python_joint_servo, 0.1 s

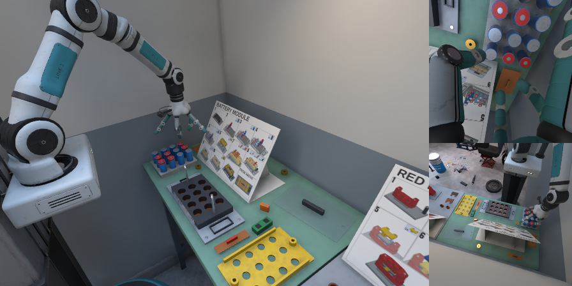R joints -27 34 101 0 46 -27, 546 247 172, 0 0 -100, 60 80 0, 64, tips 0 -47 147, 113 -37 129, 21 29 147, -21 29 147, -113 -37 129. Torso joints 801. Base. Camera 234 -721 656, 38 78 -49, 87 -48 -10
arm.servo_j([-0.468, 0.585, 1.763, 0.002, 0.795, -0.465])
arm.gripper.move(0.064)
arm.move_thumb(0.000, -0.047, 0.147)
arm.move_index(0.113, -0.037, 0.129)
arm.move_middle(0.021, 0.029, 0.147)
arm.move_ring(-0.021, 0.029, 0.147)
arm.move_little(-0.113, -0.037, 0.129)
torso.move(0.801)
base.move(0.000, 0.000, 0.000)

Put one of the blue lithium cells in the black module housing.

arm.servo_j([-0.480, 0.608, 1.746, 0.008, 0.784, -0.434])
arm.gripper.move(0.052)
arm.move_thumb(0.000, -0.036, 0.146)
arm.move_middle(0.018, 0.025, 0.146)
arm.move_ring(-0.018, 0.025, 0.146)
